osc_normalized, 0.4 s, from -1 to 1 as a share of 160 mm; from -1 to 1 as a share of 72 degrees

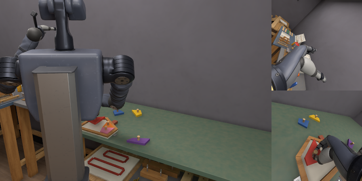R 556 -46 863, 21 1 -98, 16 -99 2, 4, tips 15 33 124, 16 58 125, 7 45 63, -10 43 56, -22 42 51. L 573 187 1445, 82 -57 2, -57 -82 -2, 96, tips 15 12 123, 21 -106 124, 4 -106 125, -13 -107 122, -28 -104 102. Base. Camera -853 -199 1515, 94 -9 -32, -9 -100 1

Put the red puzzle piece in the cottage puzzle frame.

[-0.007, 0.005, -0.048, -0.013, 0.016, -0.001, 1.00, 0.000, 0.000, 0.000, 0.000, 0.000, 0.000, 0.000, 0.000, 0.000, 0.000, 0.000, 0.000, 0.000, 0.000, 0.000, 0.000, 0.000, 0.000, 0.000, 0.000, 0.000, -1.00, 0.000, 0.000, 0.000, 0.000, 0.000, 0.000, 0.000, 0.000, 0.000, 0.000, 0.000, 0.000, 0.000, 0.000, 0.000, 0.000, 0.000, 0.000]
